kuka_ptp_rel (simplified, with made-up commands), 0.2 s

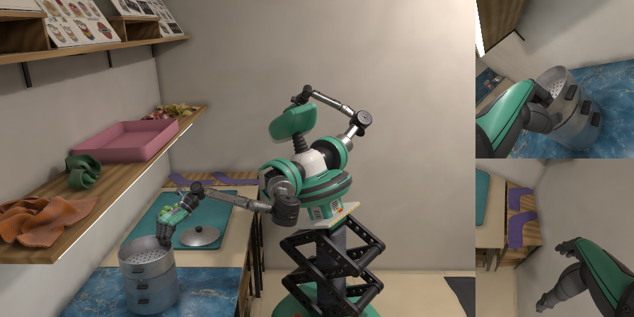R joints 46 111 20 117 111 -88 32, 418 -325 344, 1 0 -100, 100 0 1, 96, tips 15 -12 123, 21 106 124, 4 106 125, -13 107 122, -28 104 102. L joints 108 140 -77 116 48 -73 63, 210 746 176, 3 32 -95, -10 -94 -32, 0, tips 16 -39 123, 20 -53 125, 4 -50 124, -12 -50 121, -28 -54 109. Torso joints 104. Base. Camera -886 1450 885, 67 -68 -31, -73 -68 -8

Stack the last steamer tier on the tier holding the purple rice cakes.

R: PTP_REL {A1 -0.08, A2 0.09, A3 0.05, A4 0.01, A5 0.05, A6 0.06, A7 0.03}
L: PTP_REL {A1 -0.21, A2 -0.32, A3 0.33, A4 -0.57, A5 0.79, A6 -0.34, A7 -0.53}
